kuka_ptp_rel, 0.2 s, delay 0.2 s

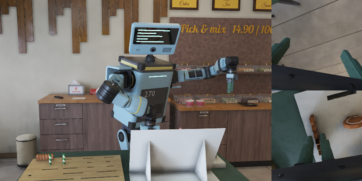R joints 98 52 -122 135 -119 68 -54, 273 -218 864, 0 0 -100, 58 81 0, 15. L joints 111 72 -78 102 97 -108 52, 415 431 1151, 0 -1 -100, -35 94 0, 110. Torso joints 494. Base. Camera 1323 -1241 1367, -75 65 -12, 66 76 0

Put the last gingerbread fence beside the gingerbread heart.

R: PTP_REL {A1 2.70, A2 5.92, A3 0.15, A4 0.40, A5 2.73, A6 0.32, A7 -5.48}
L: PTP_REL {A1 0.03, A2 -0.02, A3 0.01, A4 0.08, A5 0.02, A6 -0.03, A7 0.10}
